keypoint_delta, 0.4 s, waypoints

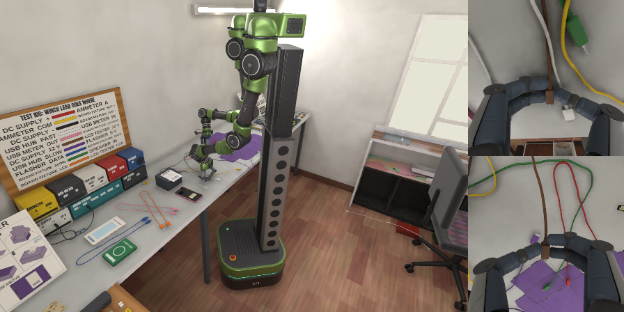R -194 855 1592, -15 99 4, -39 -10 91, 6, tips 0 -13 127, 12 10 129, -12 10 130. L -155 959 1332, 2 100 -7, 74 3 68, 6, tips 0 18 126, 12 -5 129, -12 -5 130. Base. Camera 1757, 1 50 86, 100 -2 0

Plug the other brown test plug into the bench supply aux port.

R499500500497500506502501495t500504498i500496498m500495497 L485471487491500498500500506t500495500i500503499m500505497 B500500500
